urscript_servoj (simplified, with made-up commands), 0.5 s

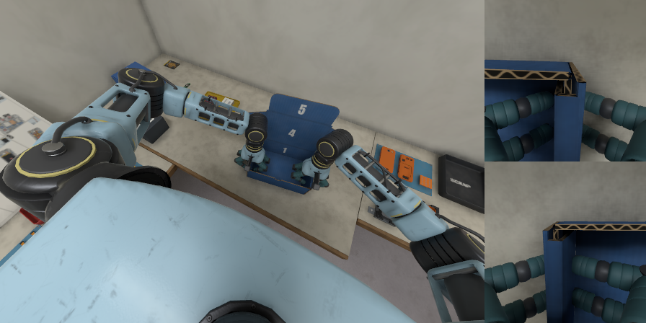R joints 50 26 -72 94 60 -95 -38, 410 -78 16, -12 -3 -99, -18 98 -1, 11, tips 19 -16 107, 19 11 104, -19 12 105, -19 -15 105. L joints 69 42 -101 107 74 -72 -11, 373 135 -2, -11 -3 -99, -19 98 -1, 19, tips 19 18 109, 19 -18 109, -19 -19 109, -19 18 109. Torso joints 721. Base. Head 29 63. Camera 106 32 601, 40 22 -89, 48 -88 0
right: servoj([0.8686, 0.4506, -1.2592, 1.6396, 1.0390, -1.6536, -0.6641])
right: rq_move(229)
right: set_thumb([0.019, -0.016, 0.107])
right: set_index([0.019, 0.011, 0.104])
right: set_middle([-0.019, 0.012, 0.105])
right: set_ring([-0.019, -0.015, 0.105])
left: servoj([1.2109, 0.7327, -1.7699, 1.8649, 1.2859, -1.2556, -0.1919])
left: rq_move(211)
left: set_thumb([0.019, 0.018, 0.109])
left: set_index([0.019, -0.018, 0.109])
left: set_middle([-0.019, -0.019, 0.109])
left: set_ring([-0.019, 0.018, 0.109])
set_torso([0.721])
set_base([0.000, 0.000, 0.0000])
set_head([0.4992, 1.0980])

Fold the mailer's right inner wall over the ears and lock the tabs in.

right: servoj([0.8639, 0.4593, -1.2608, 1.6422, 1.0410, -1.6508, -0.6741])
right: rq_move(255)
right: set_thumb([0.019, -0.014, 0.105])
right: set_index([0.019, 0.001, 0.099])
right: set_middle([-0.019, 0.002, 0.099])
right: set_ring([-0.019, -0.003, 0.098])
left: servoj([1.1989, 0.7196, -1.7737, 1.8329, 1.3016, -1.2527, -0.2100])
left: rq_move(210)
left: set_thumb([0.019, 0.017, 0.109])
left: set_index([0.019, -0.017, 0.109])
left: set_middle([-0.019, -0.032, 0.119])
set_torso([0.720])
set_base([0.000, 0.000, -0.0005])
